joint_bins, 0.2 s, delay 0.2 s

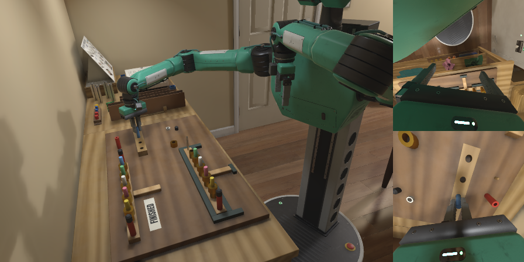R joints 73 72 -74 86 -95 89 -80, 578 -557 91, 1 0 -100, 100 6 1, 13. L joints 113 8 -76 129 119 -88 82, 247 -38 294, -1 0 -100, 67 74 -1, 110. Torso joints 621. Base. Camera 1006 484 678, -51 -70 -50, -78 62 -8

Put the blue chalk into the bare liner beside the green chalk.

132 128 130 129 129 134 126 23 128 128 128 128 128 128 128 255 128 128 128 128
